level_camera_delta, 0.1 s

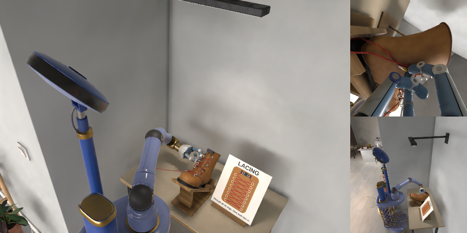R 174 1193 1242, 75 10 -65, 8 -100 -6, 13, tips 0 27 98, 9 3 134, -7 3 132. Base. Camera 2174, 1 57 82, 100 -2 0

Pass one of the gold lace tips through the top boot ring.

R495491498512494511487t500500500i497500499m504499497
